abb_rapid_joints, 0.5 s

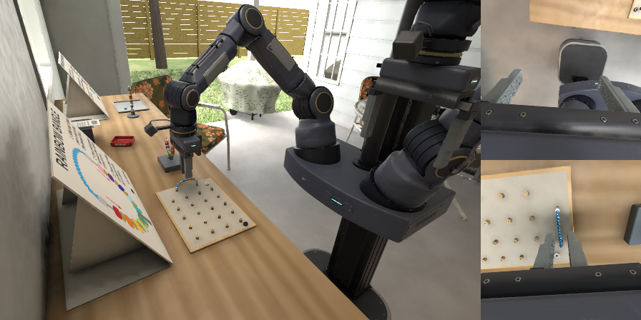R joints 7 41 14 87 -34 59 22, 528 -211 65, 0 0 -100, 0 -100 0, 19. L joints -25 -4 -11 100 -20 90 16, 341 244 305, 0 0 -100, 0 -100 0, 110. Torso joints 527. Base. Camera 765 431 466, -49 -74 -47, -85 53 5
T_ROB_R: MoveAbsJ [7.5,40.9,14.0,86.9,-34.3,59.5,22.5], vmax, fine, tool0;
T_ROB_R: g_MoveTo 18.7;
T_ROB_L: MoveAbsJ [-25.1,-4.1,-10.7,99.6,-20.2,89.7,15.5], vmax, fine, tool0;
T_ROB_L: g_MoveTo 110.0;
Set_torso [526.7];
Set_base [0.0,0.0,0.0];

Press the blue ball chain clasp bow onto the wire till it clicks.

T_ROB_R: MoveAbsJ [7.7,42.0,14.0,87.1,-34.9,58.2,23.0], vmax, fine, tool0;
T_ROB_L: MoveAbsJ [-25.1,-4.1,-10.7,99.5,-20.2,89.8,15.5], vmax, fine, tool0;
Set_base [-0.1,-0.1,0.0];
